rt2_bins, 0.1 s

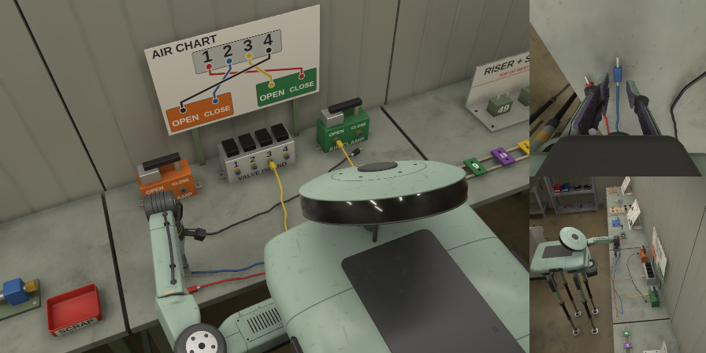R 513 331 890, -1 0 -100, 95 -31 -1, 29. Base. Camera -269 303 1996, 65 -19 -73, -36 -93 -7

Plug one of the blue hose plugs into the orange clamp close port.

0 128 128 122 128 128 128 204 128 128 128
